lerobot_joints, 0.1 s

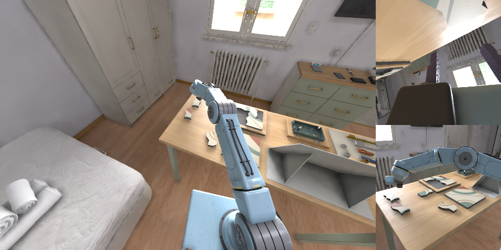R joints -21 68 9 44 -63 57 -110, 817 241 71, 58 -22 -79, 55 82 17, 68. Torso joints 535. Base. Camera 17 201 660, 65 14 -75, 21 -98 0
{"j1.pos": -20.6, "j2.pos": 67.9, "j3.pos": 9.3, "j4.pos": 43.6, "j5.pos": -62.7, "j6.pos": 56.6, "j7.pos": -109.7, "grip.pos": 95, "t1.pos": 534.7, "forward.pos": 0.0, "left.pos": 0.0, "turn_left.pos": 0.0}

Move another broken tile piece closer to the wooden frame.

{"j1.pos": -23.0, "j2.pos": 71.8, "j3.pos": 9.1, "j4.pos": 37.9, "j5.pos": -64.7, "j6.pos": 58.7, "j7.pos": -120.9, "grip.pos": 95, "t1.pos": 534.7, "forward.pos": 0.1, "left.pos": 0.2, "turn_left.pos": 0.0}
